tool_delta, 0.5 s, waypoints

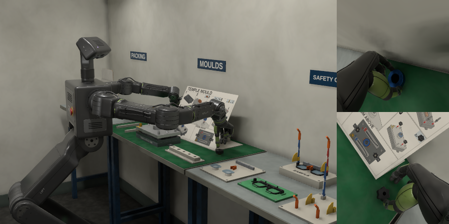R 247 545 1879, 0 100 1, 49 0 87, 50, tips 15 15 124, 24 79 126, 6 79 126, -10 41 65, -21 39 59. L 63 581 2511, -1 100 1, -18 0 -98, 26, tips 15 -18 124, 16 -74 125, 6 -45 63, -10 -43 56, -22 -42 51. Base. Camera 600, 0 20 98, 100 1 0

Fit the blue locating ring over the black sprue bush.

R500500500500500500499t500500500i500500500m500500500r500500500l500500500 L498511412499500511485t501486498i501515497m500500500r500500500l501501501 B500500500
